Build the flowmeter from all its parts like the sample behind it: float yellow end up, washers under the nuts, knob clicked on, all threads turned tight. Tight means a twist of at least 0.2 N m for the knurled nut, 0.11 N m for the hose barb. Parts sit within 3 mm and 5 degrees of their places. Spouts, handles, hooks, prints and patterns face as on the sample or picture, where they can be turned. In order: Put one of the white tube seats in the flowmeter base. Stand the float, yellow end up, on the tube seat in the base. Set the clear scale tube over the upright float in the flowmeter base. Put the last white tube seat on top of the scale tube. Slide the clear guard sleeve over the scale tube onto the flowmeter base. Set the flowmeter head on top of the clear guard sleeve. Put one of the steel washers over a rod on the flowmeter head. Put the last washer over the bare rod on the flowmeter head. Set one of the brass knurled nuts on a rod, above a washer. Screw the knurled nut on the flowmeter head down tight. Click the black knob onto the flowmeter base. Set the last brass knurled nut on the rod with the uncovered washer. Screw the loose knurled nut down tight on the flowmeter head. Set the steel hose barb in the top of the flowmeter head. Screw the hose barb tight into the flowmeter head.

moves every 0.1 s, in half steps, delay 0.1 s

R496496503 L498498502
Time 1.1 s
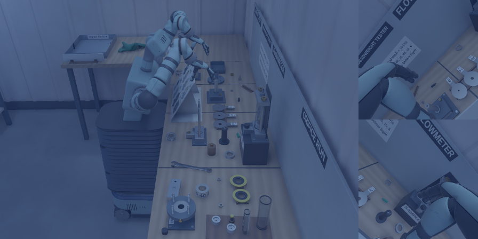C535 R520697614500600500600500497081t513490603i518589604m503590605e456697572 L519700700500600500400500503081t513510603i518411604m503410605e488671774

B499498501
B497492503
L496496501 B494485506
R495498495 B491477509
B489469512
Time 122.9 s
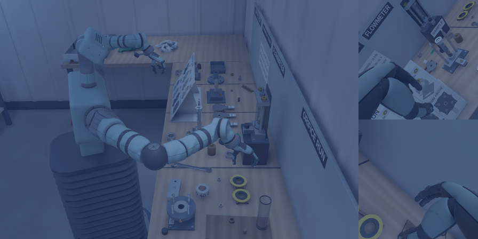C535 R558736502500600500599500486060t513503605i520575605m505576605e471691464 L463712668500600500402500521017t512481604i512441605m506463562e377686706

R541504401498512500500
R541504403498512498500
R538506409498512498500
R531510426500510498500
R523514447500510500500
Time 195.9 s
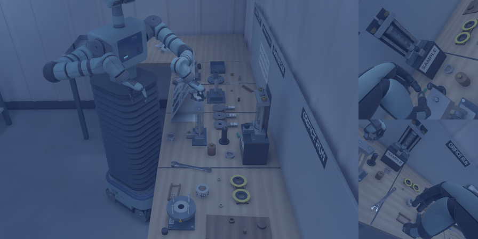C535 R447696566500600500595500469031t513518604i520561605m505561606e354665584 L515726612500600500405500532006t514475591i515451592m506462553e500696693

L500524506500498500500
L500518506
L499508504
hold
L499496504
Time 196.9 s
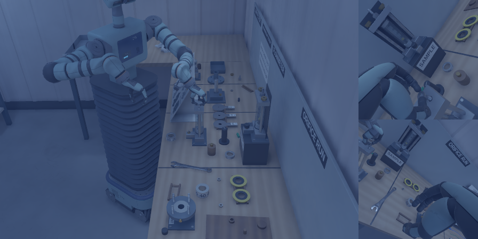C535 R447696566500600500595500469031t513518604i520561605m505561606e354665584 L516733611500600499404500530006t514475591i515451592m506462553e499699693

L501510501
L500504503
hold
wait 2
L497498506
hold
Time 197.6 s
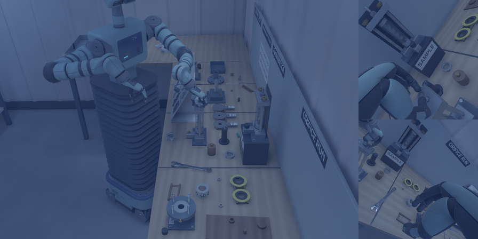C535 R447696566500600500595500469031t513518604i520561605m505561606e354665584 L516735611500600499404500530006t514475591i515451592m506462553e498699693

L499498504
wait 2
L500498503
L500500503
L500500503
L499502504
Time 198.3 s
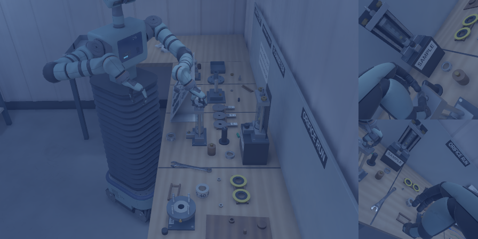C535 R447696566500600500595500469031t513518604i520561605m505561606e354665584 L516736611500600499404500530006t514475591i515451592m506462553e498700693

L499504504
L500506503
L500506503
L499506504
hold
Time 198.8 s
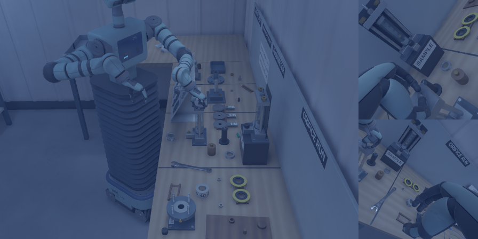C535 R447696566500600500595500469031t513518604i520561605m505561606e354665584 L516738611500600499404500530006t514475591i515451592m506462553e498700693

hold
hold
Lt500497498i500503499
Lt500500499i500501500
Lt500501500i500499500
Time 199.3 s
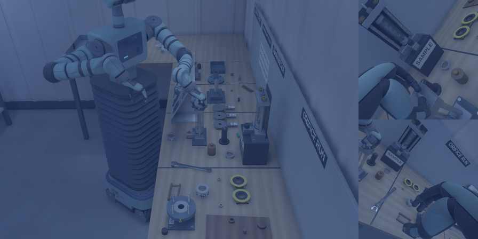C535 R447696566500600500595500469031t513518604i520561605m505561606e354665584 L516738611500600499404500530006t514475591i515451592m506462553e498701693

Lt500502500i500498499
Lt500503500i500497499
Lt500506500i499492500m500501504
Lt500503500m500500505
Lt500501500m500500505
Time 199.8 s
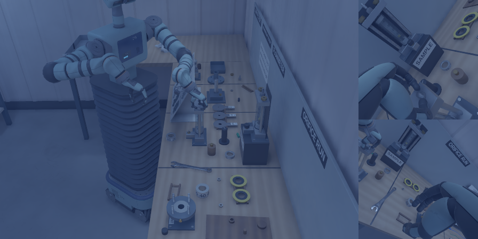C535 R447696566500600500595500469031t513518604i520561605m505561606e354665584 L516738611500600499404500530012t514479591i515446592m506463554e498701694

Lm500500505
Lm500500504
Lm500501504
hold
hold
hold
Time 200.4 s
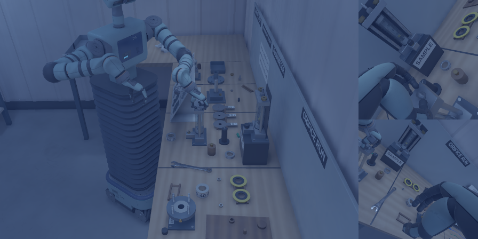C535 R447696566500600500595500469031t513518604i520561605m505561606e354665584 L516738611500600499404500530013t514479591i514443592m506464562e498701694

hold
L500494503
L500488503
L499480504
L500466506
L500448506
L499444504
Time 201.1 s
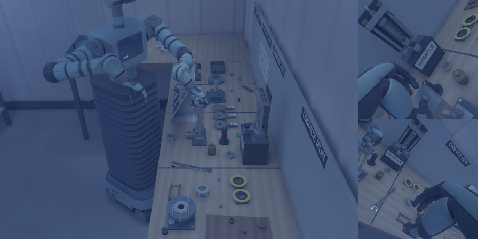C535 R447696566500600500595500469031t513518604i520561605m505561606e354665584 L516734611500600499404501530013t514479591i514443592m506464562e498699693

L499458501
L499476501
L499488504
hold
hold
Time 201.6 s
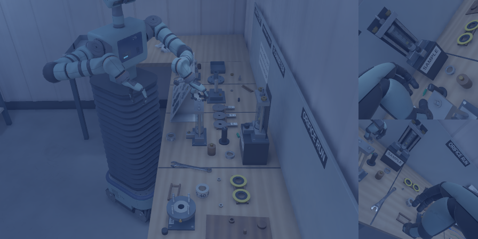C535 R447696566500600500595500469031t513518604i520561605m505561606e354665584 L516726611500600499404500530013t514479591i514443592m506464562e499696692

hold
Lt501502503i500496504m499500503
Lt501510510i500487511m499496519
Lt501522514i501475513m499478536
Lt499526510i503474508m500458538
Lt499521503i505485502m499456524
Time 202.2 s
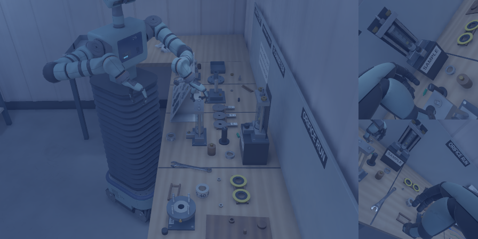C535 R447696566500600500595500469031t513518604i520561605m505561606e354665584 L516726611500600499404500530042t515493603i514423605m504455590e499696692

Lt498512499i505492499m502467508
Lm501481501
hold
hold
hold
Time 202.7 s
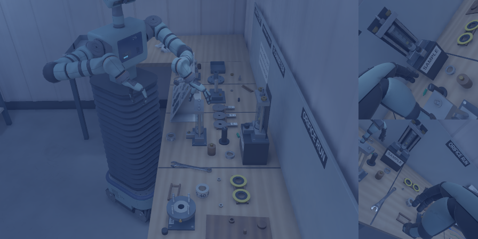C535 R447696566500600500595500469031t513518604i520561605m505561606e354665584 L516726611500600499404500530081t513510603i520411604m505411606e499696692

L497486509t500494501i500505501m500502500e506492503
L495474517t500488501i500511501m500508500
L488458530t500485501i500514501m500512500
L482444544t500488500i500512500m500511500e522494518
L483432561t500489500i500511500m500511500e543472530
